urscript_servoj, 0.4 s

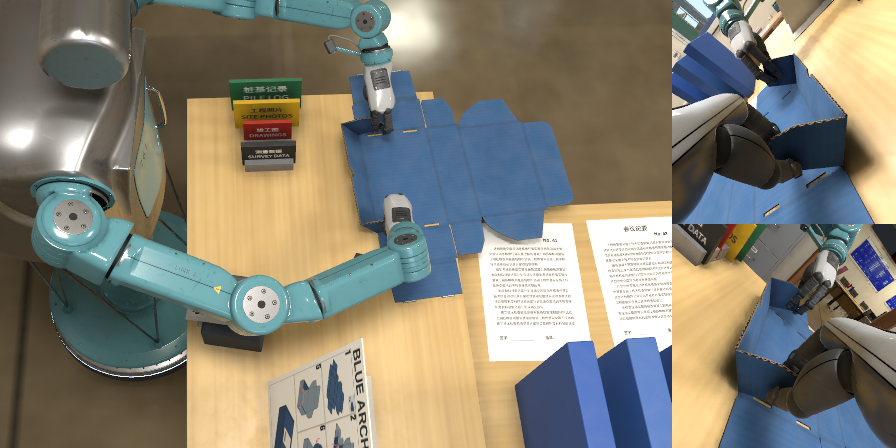R joints 78 21 -75 50 116 -62 -76, 601 -78 53, 4 18 -98, 3 98 18, 0, tips 14 37 124, 22 49 125, 4 50 124. L joints 53 27 -33 73 79 -73 -58, 581 150 50, 9 -16 -98, -24 95 -18, 0, tips 15 -40 125, 22 -51 126, 4 -56 125. Torso joints 270. Base. Camera 399 -711 1453, 6 41 -91, 100 -1 6
servoj([1.3585, 0.3654, -1.3078, 0.8808, 2.0162, -1.0796, -1.3180]) # right
rq_move(255) # right
set_thumb([0.014, 0.037, 0.124]) # right
set_index([0.022, 0.049, 0.125]) # right
set_middle([0.004, 0.050, 0.124]) # right
servoj([0.9290, 0.4629, -0.5725, 1.2795, 1.3776, -1.2734, -1.0145]) # left
rq_move(255) # left
set_thumb([0.015, -0.040, 0.125]) # left
set_index([0.022, -0.051, 0.126]) # left
set_middle([0.004, -0.056, 0.125]) # left
set_torso([0.270])
set_base([0.000, 0.000, 0.0000])

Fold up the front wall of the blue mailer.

servoj([1.3118, 0.5151, -1.3436, 1.2082, 1.9328, -0.9443, -1.1123]) # right
set_thumb([0.016, 0.052, 0.119]) # right
set_index([0.021, 0.041, 0.121]) # right
set_middle([0.004, 0.047, 0.123]) # right
servoj([0.8682, 0.5092, -0.5626, 1.3934, 1.4003, -1.2926, -1.0092]) # left
set_thumb([0.017, -0.056, 0.119]) # left
set_index([0.021, -0.041, 0.122]) # left
set_middle([0.004, -0.052, 0.124]) # left
set_base([0.000, 0.000, -0.0001])
